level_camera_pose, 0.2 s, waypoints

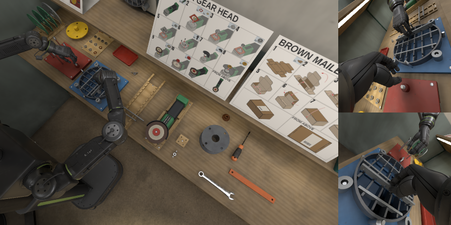R -384 947 524, -6 100 6, -80 -8 59, 0, tips 13 33 104, 20 43 106, 6 44 105, -8 35 47, -18 35 43. L -559 904 646, 4 100 1, -100 4 -4, 14, tips 13 -26 105, 20 -53 106, 5 -53 105, -8 -34 55, -18 -33 50. Base. Camera 1013, 2 94 34, 100 -2 0
R404737381494600506420492559000t500500500i500500500m500500500r500500500l500500500 L360726412504600501400504496014t500500500i500500500m500500500r500500500l500500500 B500500500

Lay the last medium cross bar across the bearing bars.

R405738380494600506420491559000t506537476i493478487m498480487 Lt500501500i500499500l501501501
